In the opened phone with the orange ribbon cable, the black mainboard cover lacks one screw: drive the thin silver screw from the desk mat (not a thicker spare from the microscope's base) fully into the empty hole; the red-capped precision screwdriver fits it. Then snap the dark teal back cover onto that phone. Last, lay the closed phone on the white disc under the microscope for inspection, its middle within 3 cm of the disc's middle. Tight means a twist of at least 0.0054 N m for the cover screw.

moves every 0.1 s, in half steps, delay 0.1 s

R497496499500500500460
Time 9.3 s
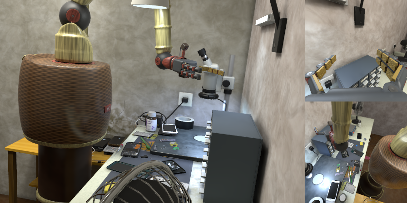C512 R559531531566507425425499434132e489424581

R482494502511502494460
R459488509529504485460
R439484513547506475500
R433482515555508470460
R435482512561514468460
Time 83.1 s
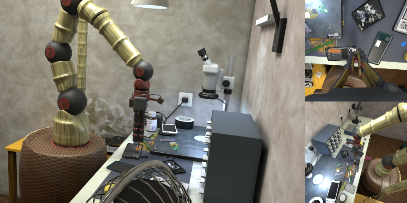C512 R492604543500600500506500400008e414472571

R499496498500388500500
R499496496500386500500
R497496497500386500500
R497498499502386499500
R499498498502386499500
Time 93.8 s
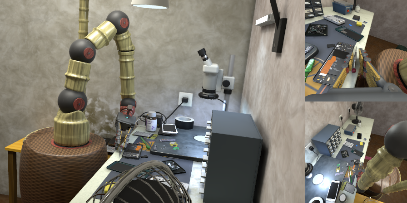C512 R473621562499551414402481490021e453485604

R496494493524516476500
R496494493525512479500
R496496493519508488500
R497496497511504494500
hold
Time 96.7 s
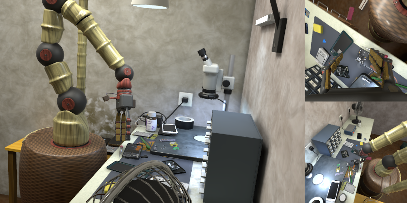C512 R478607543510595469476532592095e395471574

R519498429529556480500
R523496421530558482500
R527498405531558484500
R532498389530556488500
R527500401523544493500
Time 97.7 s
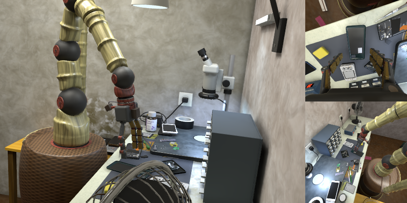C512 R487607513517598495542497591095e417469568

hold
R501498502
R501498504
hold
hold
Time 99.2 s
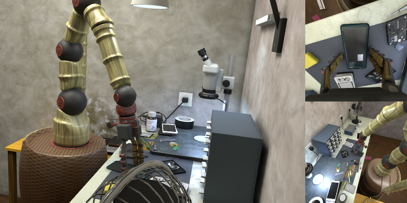C512 R489624514517598495541497591095e430473557

hold
hold
hold
R497496499
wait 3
R498500501
R498504501
R498506501
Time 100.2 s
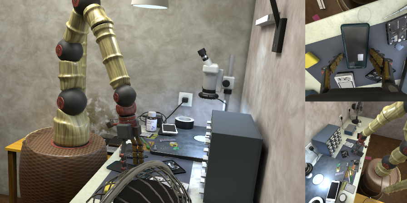C512 R489624514517598495541497591095e430473557

R498506501
R498498501
hold
hold
hold
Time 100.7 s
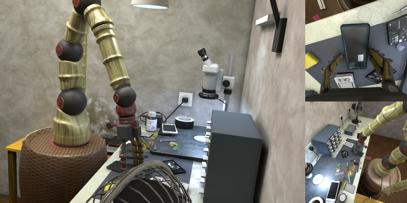C512 R489625514517598495541498591095e430473557

hold
hold
R500496500500500500479
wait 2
R498496501
hold
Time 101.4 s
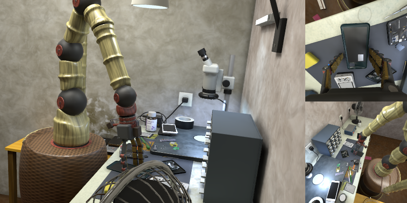C512 R489624513516599495541498591086e430473557

hold
hold
hold
R498500501501500497493
R498500501501500497504
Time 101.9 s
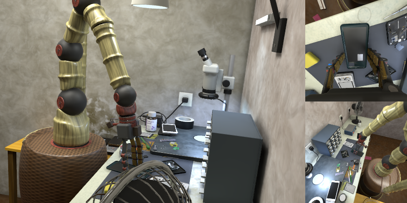C512 R489624513516599495541498591080e430473557

hold
R498502501500500500500
hold
hold
hold
R497482499
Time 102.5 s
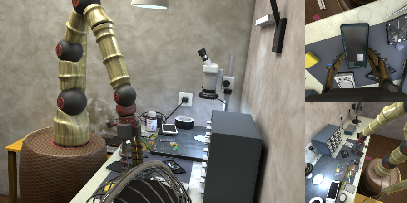C512 R489624513517598495541498591080e430473557

R492466496502496499500
R478464484499482498500
R457480472500464500500
R444492461500452500500
R438496457500450500500
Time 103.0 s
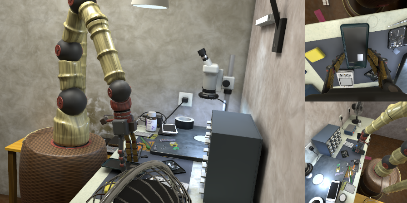C512 R482619509518598499521497598080e425472559

R433498460500448500500
R430500466499450503500
R437504472499454503500
R448510477499462503500
R467520488499478503500
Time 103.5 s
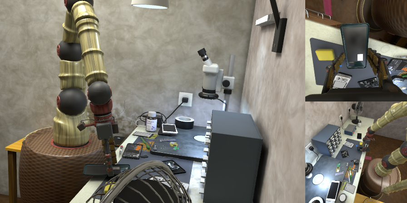C512 R467620500517598507481497598080e423473555

R486524494
R496518501498498501500
hold
hold
hold
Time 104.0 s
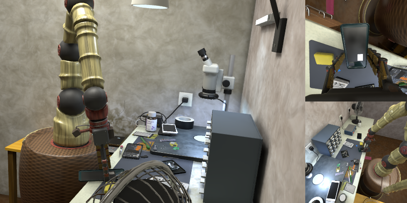C512 R465624500516598507477497597080e424474552

hold
R498500501
R498502501
R499506503
R498498501
hold
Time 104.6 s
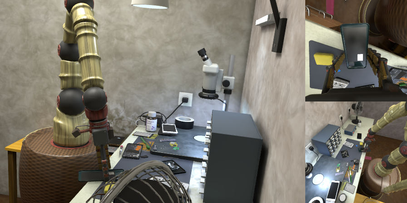C512 R465624500516598506477498597080e424474552

R500496500
hold
hold
hold
R499498503500500500514
hold
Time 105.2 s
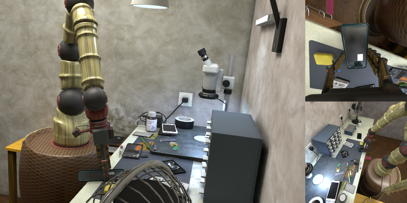C512 R465624500516598507477497597080e424474552

hold
hold
hold
hold
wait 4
R477466495511508494500
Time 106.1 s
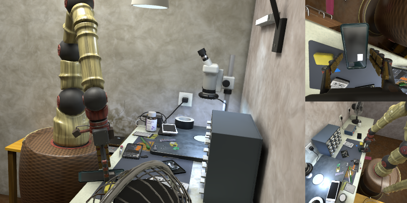C512 R465624500516598507477497597094e424474552

R458438488524518488460
R443430480536528480460
R440446483543532478460
R437460480551536475500
R433470481555540474460
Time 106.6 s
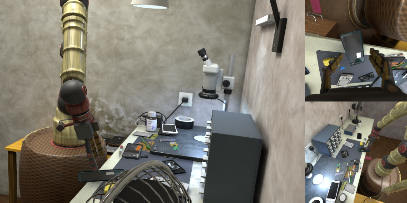C512 R454612496532591526494474596089e418474546

R431480482560544472460
R432486484562546470460
R439496488564546469463
R449504491565546467500
R457516497565546467500
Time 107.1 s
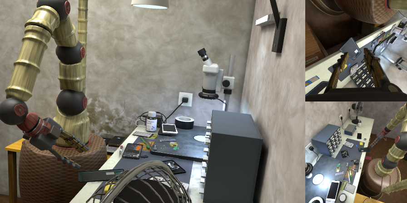C512 R438609492566558547514429569046e402487517

R461526498562546470500
R471534501558544471500
R482538504554540472500
R494544506549536476500
R500548506540530481500
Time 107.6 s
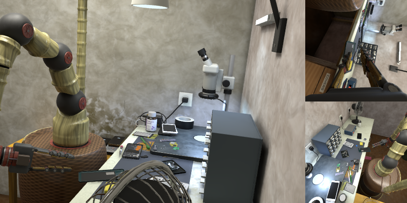C512 R431617491592515536508402520032e380511497

R506552506529522486500
R509552508518514492500
R508534506509508495500
hold
hold
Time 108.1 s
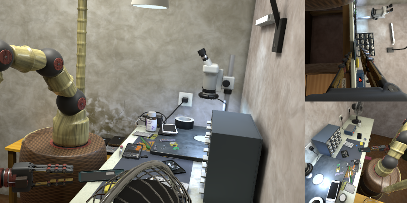C512 R432628492597499523499400500032e373526491

hold
R501498502501500502500
R503498503
R518498505
R535498510
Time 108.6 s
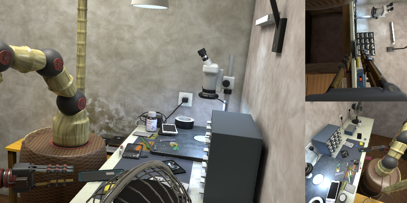C512 R433628492597500523500400500032e374525491

R546498513
R544496513
R528496508
hold
R501498502
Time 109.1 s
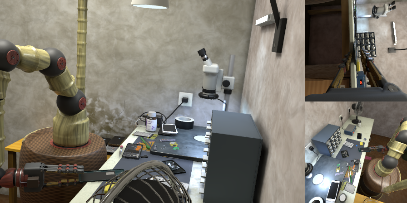C512 R442628494597500523500400500032e379525489

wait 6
R501498502500500500468
hold
hold
hold
hold
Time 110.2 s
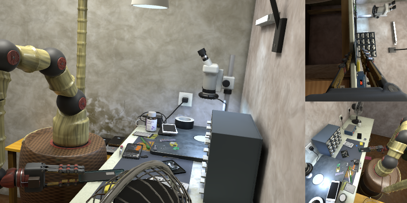C512 R442628494597500523500400500030e379525489

hold
hold
hold
hold
hold
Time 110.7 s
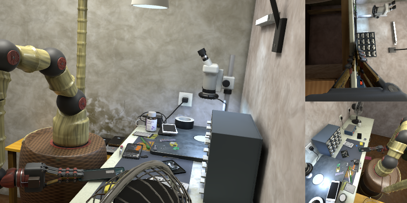C512 R442628494597500523500400500004e379525489

hold
hold
hold
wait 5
R501482502
R501466502
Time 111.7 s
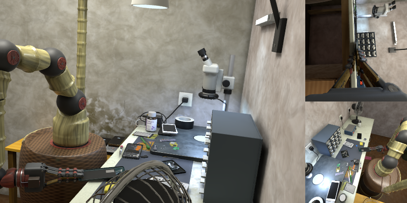C512 R442628494597500523500400500003e380524490

R501458502507500502500
R499460503518500503500
R498466501536500507500
R498470501554498510500
R500478500572498515500
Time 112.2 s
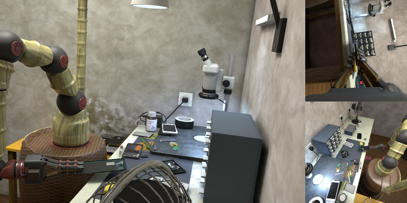C512 R442619494597500523504402483003e381516494

R501484502584500520500
R501490502598500523500
R501494502607500525500
R501496502617500526500
R501496502622500528500
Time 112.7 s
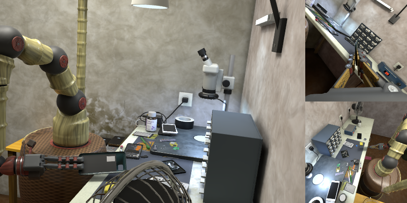C512 R442617494597500523519446418003e381514493

R499496503625500530500
R499496503625498530500
R498496501623498530500
R501498502620500529500
R501502502613500527500
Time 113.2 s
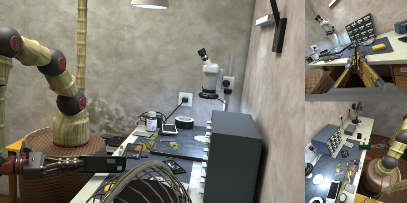C512 R441617494597500523520551416003e380514491

R501508502607500525500
R501518502595500522500
R501528502582500520500
R501534502564500515500
R501534502548500512500
